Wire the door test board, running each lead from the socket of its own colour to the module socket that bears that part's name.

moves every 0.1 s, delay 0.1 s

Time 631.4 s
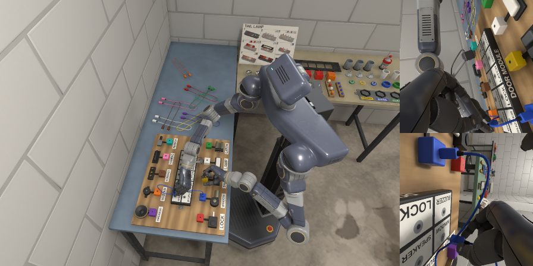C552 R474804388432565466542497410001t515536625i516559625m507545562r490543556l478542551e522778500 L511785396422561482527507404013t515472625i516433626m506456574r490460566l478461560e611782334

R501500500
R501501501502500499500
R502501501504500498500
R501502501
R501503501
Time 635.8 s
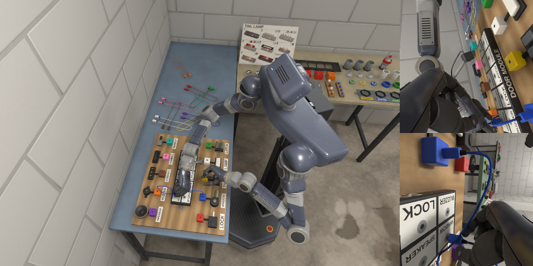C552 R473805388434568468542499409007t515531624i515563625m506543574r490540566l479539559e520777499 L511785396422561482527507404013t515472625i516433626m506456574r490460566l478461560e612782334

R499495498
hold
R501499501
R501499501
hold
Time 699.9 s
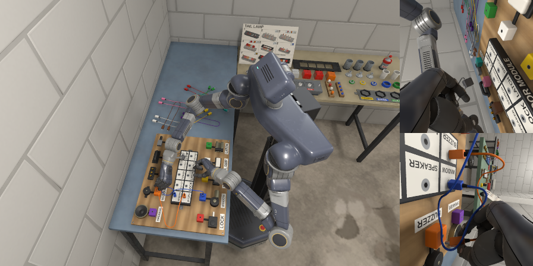C552 R449803395432565467542499409001t513535624i522556626m507545563r490543556l478542551e499765506 L499786408419559502504508400013t515473624i515433625m507456574r490460566l479461560e591778329

hold
hold
L501499500
hold
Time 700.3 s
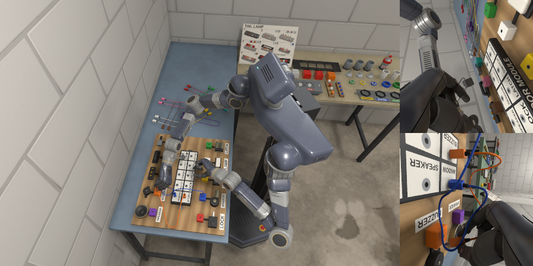C552 R449804394432565467542499409000t512535624i522556626m507545563r490543556l478542551e498765506 L499786408419559502504508400013t515473624i515433625m507456574r490460566l479461560e591778329

R502499500
hold
hold
R501499500
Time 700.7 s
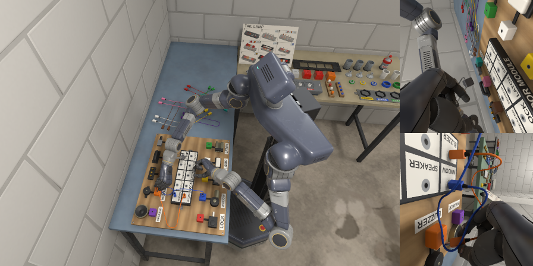C552 R449804394432565467542499409000t512535624i522556626m507545563r490543556l478542551e499765506 L499786408419559502504508400013t515473624i515433625m507456574r490460566l479461560e591778329

hold
hold
hold
hold
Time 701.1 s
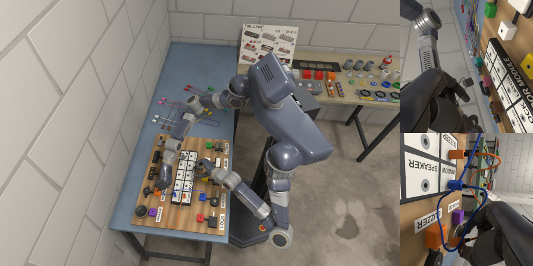C552 R449804394432565467542499409000t512535624i522556626m507545563r490543556l478542551e499765506 L499786408419559502504508400013t515473624i515433625m507456574r490460566l479461560e591778329

hold
R501500501497499498500
R500500501493499496500
R499500502491500495500
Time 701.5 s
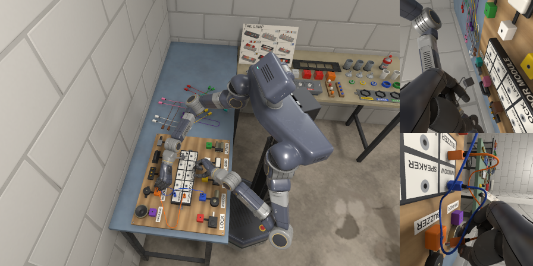C552 R449804394433566465543495410000t512535624i522556626m507545563r490543556l478542551e499765506 L499786408419559502504508400013t515473624i515433625m507456574r490460566l479461560e591778329

R500500502491500495500
R500499501491500495500
R500499501491500495500
R500500501491500494500
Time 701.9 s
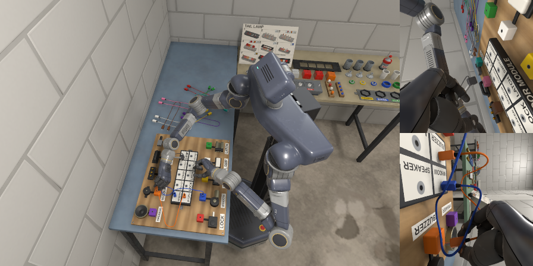C552 R449804394439565456542479412000t512535624i522556626m507545563r490543556l478542551e502768508 L499786408419559502504508400013t515473624i515433625m507456574r490460566l479461560e591778329

R500500501491500494500
R500500502491500495500
R500500502491500496500
R500500501
